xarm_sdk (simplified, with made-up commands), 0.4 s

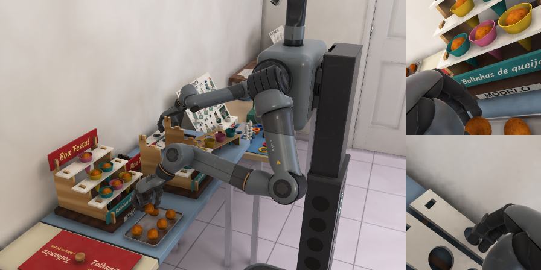R 663 -211 57, 0 0 -100, 100 4 0, 57, tips 16 10 124, 27 84 125, 6 84 125, -13 40 66. L 398 373 70, 0 0 -100, -86 -52 0, 28, tips 17 -25 124, 26 -69 125, 6 -69 125, -13 -41 59. Base. Camera -256 1287 837, 40 -81 -42, -90 -44 -1
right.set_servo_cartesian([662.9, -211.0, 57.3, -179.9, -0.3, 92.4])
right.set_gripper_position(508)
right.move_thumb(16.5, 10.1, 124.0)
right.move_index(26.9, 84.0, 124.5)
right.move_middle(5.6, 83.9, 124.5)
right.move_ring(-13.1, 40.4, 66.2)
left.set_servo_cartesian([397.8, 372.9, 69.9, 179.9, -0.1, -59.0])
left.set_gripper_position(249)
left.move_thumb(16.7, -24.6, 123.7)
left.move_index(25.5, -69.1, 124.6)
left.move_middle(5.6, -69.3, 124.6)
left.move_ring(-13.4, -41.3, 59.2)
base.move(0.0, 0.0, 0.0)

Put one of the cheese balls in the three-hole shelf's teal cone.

right.set_servo_cartesian([662.8, -211.3, 57.4, -179.9, -0.3, 92.4])
right.set_gripper_position(510)
right.move_thumb(16.6, 10.2, 123.9)
right.move_index(26.6, 83.3, 124.5)
right.move_middle(5.6, 83.2, 124.6)
right.move_ring(-13.2, 40.4, 65.6)
left.set_servo_cartesian([393.9, 294.7, 127.0, 180.0, -0.1, -62.7])
left.set_gripper_position(118)
left.move_thumb(17.6, -31.0, 122.7)
left.move_index(25.6, -65.0, 123.8)
left.move_middle(5.6, -66.4, 123.4)
left.move_ring(-13.2, -41.4, 59.1)
